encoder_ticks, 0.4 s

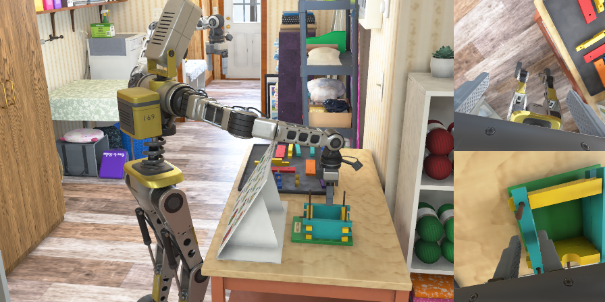R joints 75 95 -90 70 -84 76 18, 288 -662 90, 0 0 -100, -70 -71 0, 26. L joints 141 33 -110 96 -47 97 -122, 381 133 403, 0 0 -100, 0 -100 0, 110. Torso joints 471. Base. Camera -810 -1699 797, 52 78 -34, 82 -56 -3
2898,3127,1023,2840,1097,2913,2258,26,3657,2420,799,3138,1509,3149,661,110,471,0,0,2048

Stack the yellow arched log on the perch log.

2937,3123,1134,2970,1041,3048,2401,34,3657,2419,799,3137,1509,3149,660,110,471,0,0,2048
